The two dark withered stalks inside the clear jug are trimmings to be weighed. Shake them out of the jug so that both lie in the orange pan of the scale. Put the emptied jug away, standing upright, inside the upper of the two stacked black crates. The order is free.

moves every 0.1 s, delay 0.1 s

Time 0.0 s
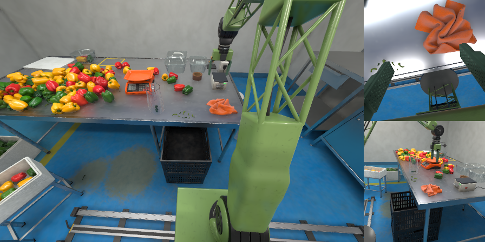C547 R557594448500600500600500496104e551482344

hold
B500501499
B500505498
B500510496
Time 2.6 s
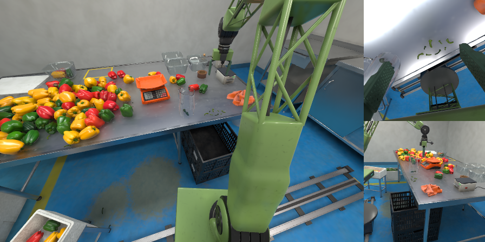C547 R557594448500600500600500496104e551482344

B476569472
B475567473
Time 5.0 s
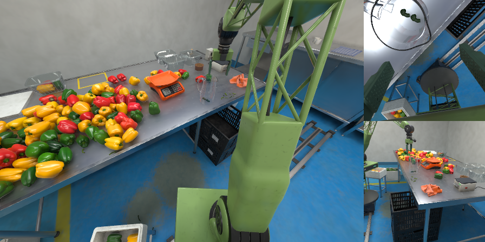C547 R557594448500600500600500496104e551482344

hold
R499500502500503500500
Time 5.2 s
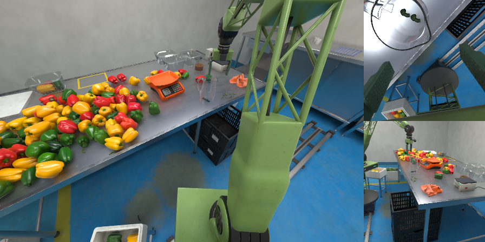C547 R557594448500600500600500496104e551482344

R497501504500506500500
R495502506500511499500
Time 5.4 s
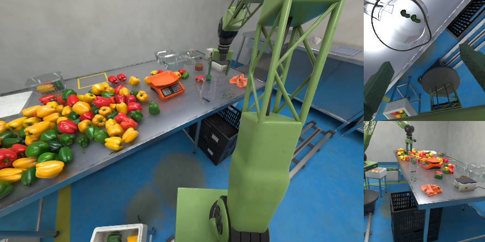C547 R557594449500600500600500493104e551482344

R493502508500515499496
R492502510500517499500
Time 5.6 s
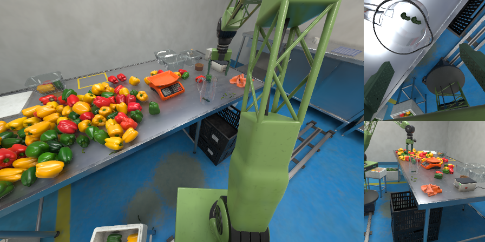C547 R555595450501600500599499484104e551483345

R492503511500518499497
R491503510500518499500
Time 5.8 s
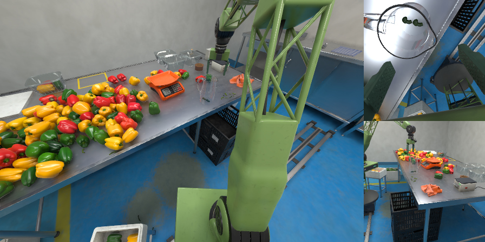C547 R554595452501600500596499471098e550484347

R491503510500518499500
R492502511501518499500
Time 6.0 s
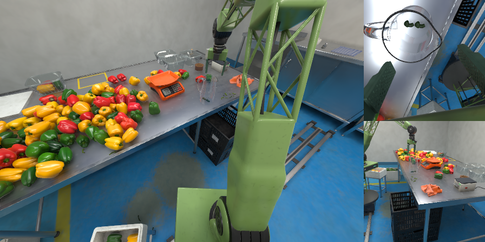C547 R552596454502600499591498458098e549485349

R491502511501518499497
R491503510500518499500
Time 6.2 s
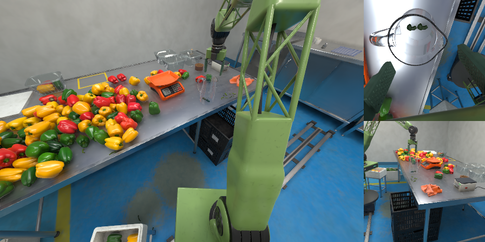C547 R550596457503600500584497446096e548486351

R491504510500518498500
R492503510500519498500
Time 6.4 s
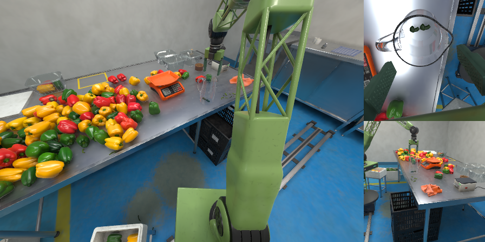C547 R548597459504600499576496435095e546487353

R491502510500519499497
R491502511501518499500
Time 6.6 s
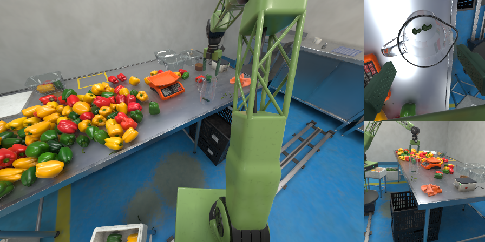C547 R546597461505600498566495425093e545489355

R491503510501518499500
R491502509500518499500
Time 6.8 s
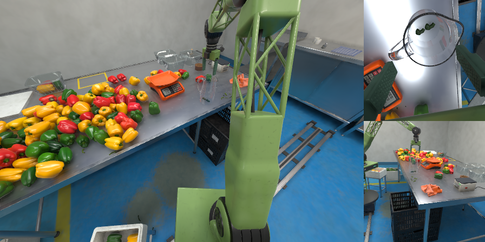C547 R544598463506600498555495417092e544490357

R492501510500518499497
R491501511501518499500
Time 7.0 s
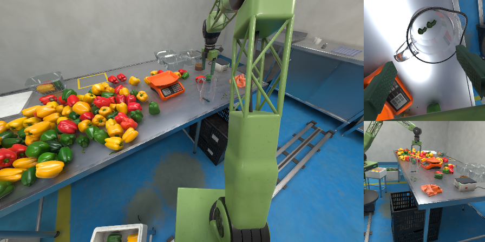C547 R542598466506600497543495410090e543492359

R491501510501518499500
R491501510500518498500
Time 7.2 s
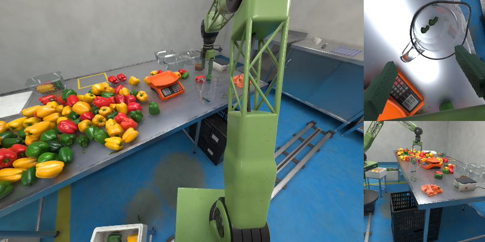C547 R540599468506600497530495405089e542493362

R491501510500518498496
R491500510501519499500
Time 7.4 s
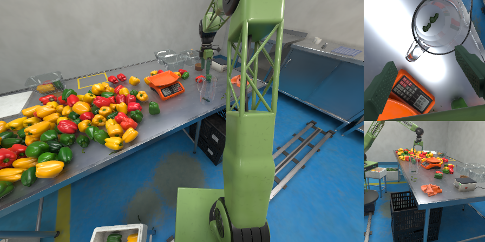C547 R538599470508600496517495402087e541495364

R491502510501519499500
R491502510501518499500
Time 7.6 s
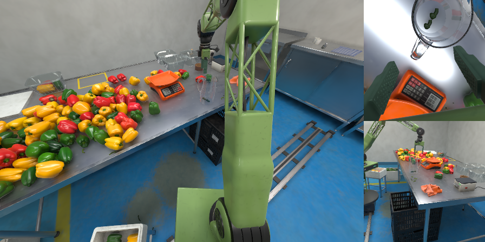C547 R536599472508600496502495400085e539496366

R491503510500518499497
R491503510500518498500
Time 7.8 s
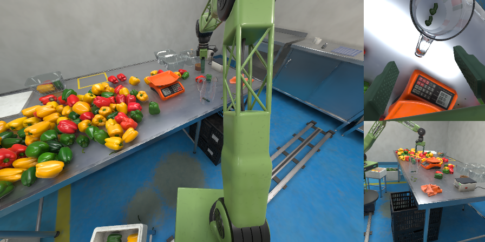C547 R534599474508600495489496401083e538498368

R491505510501518498500
R490506510501518499500
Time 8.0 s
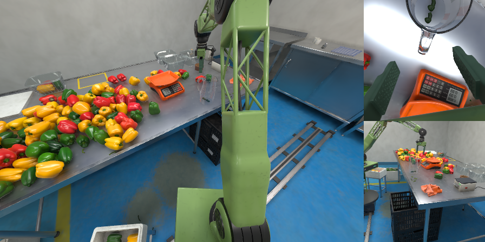C547 R532600476509599494475496403082e537500370

R491506509501518499497
R491508510501518498500
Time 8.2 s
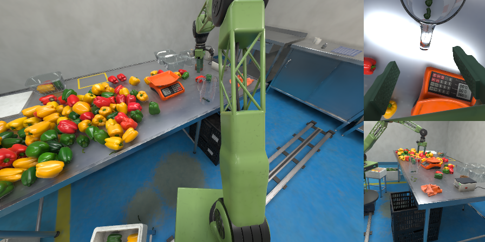C546 R530601478508599493462497407080e536502373

R492507510501518498500
R492507509501518499500
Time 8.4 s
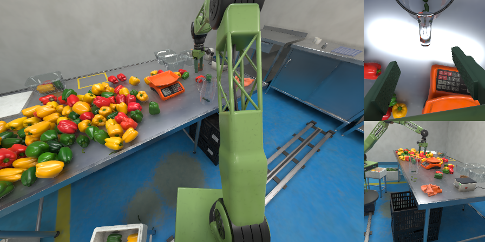C547 R528603481509599493450499414079e535504375

R492507509500516499500
R494505506500512499500
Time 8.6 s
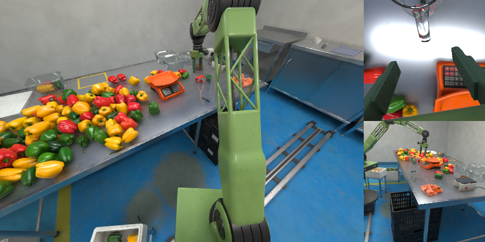C547 R527605482509599492439499421079e534506377

R496504504500508499500
R498501502501504500500
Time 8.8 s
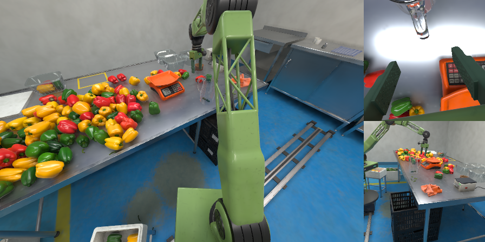C547 R526606484509599491433500426079e533508379

hold
R500500500
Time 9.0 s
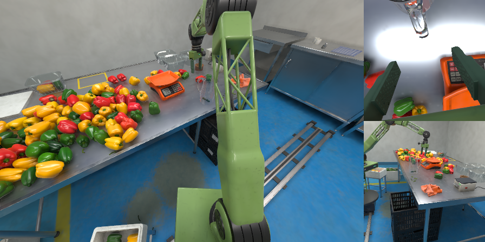C547 R525606484509599492431500428079e533509380

hold
R500501499500500500492
R502510497
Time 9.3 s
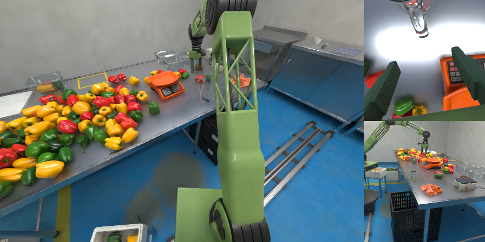C547 R525606484509599492431500428079e533509380

R505521494500499500484
R508531491
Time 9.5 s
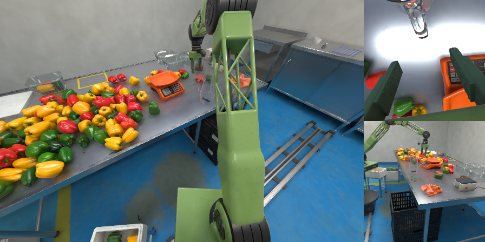C547 R526607484509599492431500428071e533509380

R509537489500498500488
R509540488
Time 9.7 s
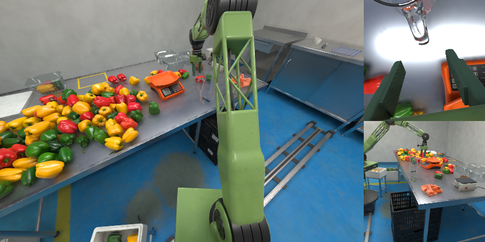C547 R527614482509599492432500427062e534509380

R509539489500499500490
R509534490
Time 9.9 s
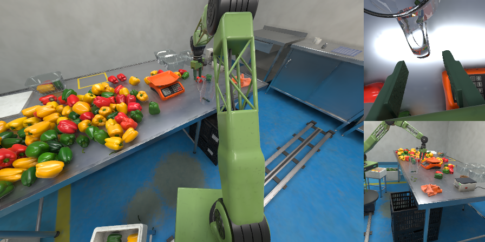C547 R529623479509599492433500426052e534510381

R508529492500499500496
R506522494
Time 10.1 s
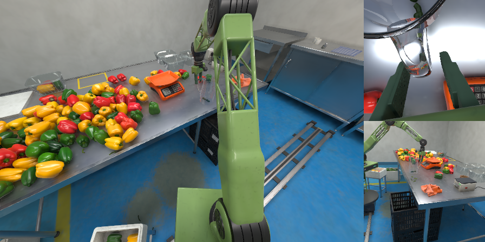C547 R531630477509599492433500426045e535511382

R504516496
R502508498
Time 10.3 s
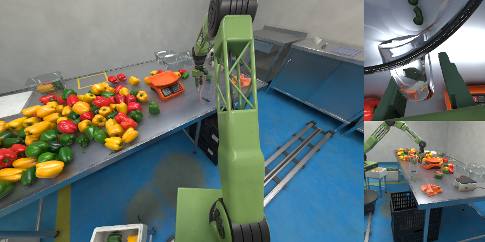C547 R532636476509599492433500425041e536512383

R500503499
hold
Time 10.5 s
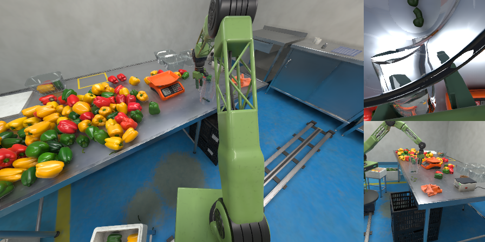C547 R533638475509599492433500425041e536512383

R500500500500500500460
hold
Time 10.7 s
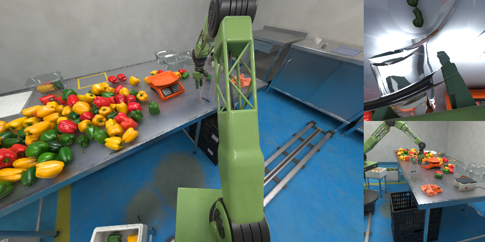C547 R533638475509599492433500425041e536512383

hold
hold
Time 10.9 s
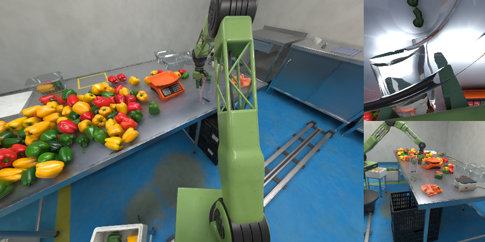C547 R533638475509599492433500425026e536512383

hold
hold
